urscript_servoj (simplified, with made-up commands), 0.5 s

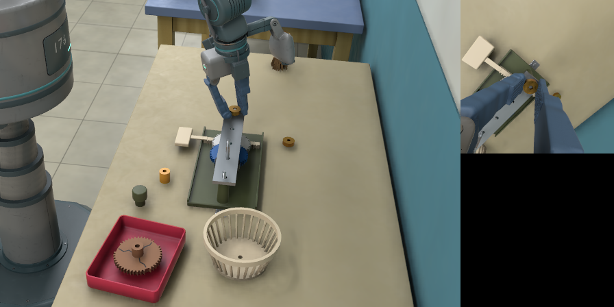R joints 13 52 106 28 16 21, 581 -99 81, 16 9 -98, 86 48 19, 23. Torso joints 256. Camera 656 -1173 771, -7 80 -60, 99 12 5
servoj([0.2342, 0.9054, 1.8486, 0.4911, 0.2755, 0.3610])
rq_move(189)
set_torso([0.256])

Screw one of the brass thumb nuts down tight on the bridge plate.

servoj([0.1918, 0.8963, 1.8780, 0.0052, 0.1705, 1.5634])
rq_move(254)
